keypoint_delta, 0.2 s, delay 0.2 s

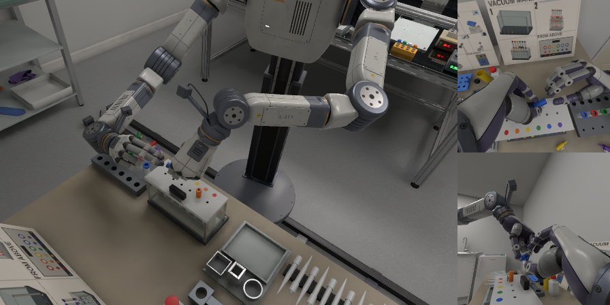R -126 587 542, 90 26 -36, 2 -84 -55, 25, tips 15 27 124, 23 67 125, 7 67 125, -10 40 66, -21 39 59. L -82 590 521, -34 87 35, 42 -20 89, 3, tips 15 -33 124, 16 -56 126, 6 -45 64, -10 -42 57, -22 -42 52. Camera 1593, 6 71 70, 100 -9 0

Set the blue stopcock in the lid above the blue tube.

R518504497500488490499507504t500507500i500494500m500493500r500500500l500500500 L500500500498501496502499504t501489497i502511496m500500500r500500500l500500500
